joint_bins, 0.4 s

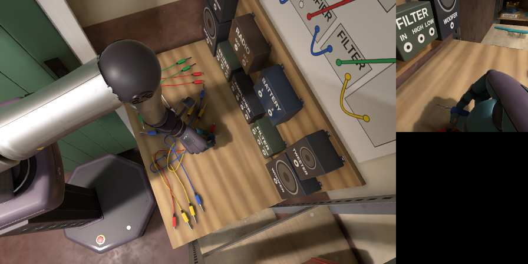R joints 0 74 10 103 52 -58 43, 573 -32 40, 64 7 -77, 12 -99 0, 1, tips 18 36 124, 16 59 125, 6 45 63, -10 42 56, -22 42 51. Torso joints 840. Base. Camera 404 -233 892, 15 27 -95, 92 -38 4

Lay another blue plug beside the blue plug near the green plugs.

135 121 118 157 53 124 146 0 128 128 128 128 128 128 128 128 128 128 128 128 128 128 128 128 128 128 128
